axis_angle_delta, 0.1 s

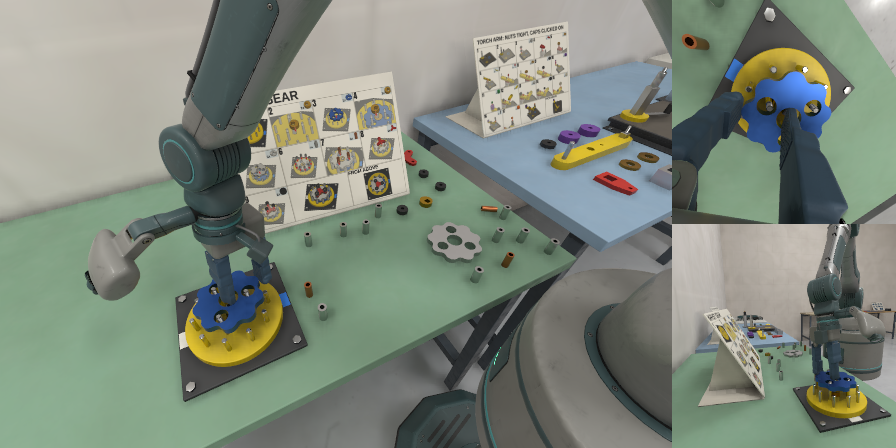R 511 328 80, -1 18 -98, -7 98 18, 50. Camera 175 368 499, 57 -45 -69, -65 -76 -4

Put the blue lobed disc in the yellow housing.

position: 0.0 0.0 -0.9; rotation: 0.94 -0.33 0.07 0.1; gripper: 4.6
